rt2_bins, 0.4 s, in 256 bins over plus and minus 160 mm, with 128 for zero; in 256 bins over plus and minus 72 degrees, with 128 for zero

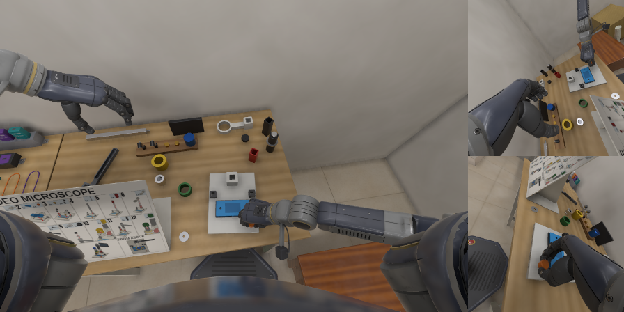R 246 -59 53, -3 0 -100, 31 95 -1, 13, tips 15 33 124, 23 60 125, 7 61 125, -10 43 56, -22 41 51. L 401 292 391, 0 0 -100, -36 93 0, 69, tips 15 -5 125, 21 -89 126, 4 -89 125, -12 -90 122, -27 -89 109. Base. Head 0 60. Camera 99 1 773, 49 0 -87, 0 -100 0

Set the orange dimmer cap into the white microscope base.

0 129 128 121 130 128 128 255 128 128 128 128 128 128 128 128 128 128 128 128 128 128 128 128 128 128 128 128 128 69 128 128 128 128 128 128 128 128 128 128 128 128 128 128 128 128 128 128 128 128
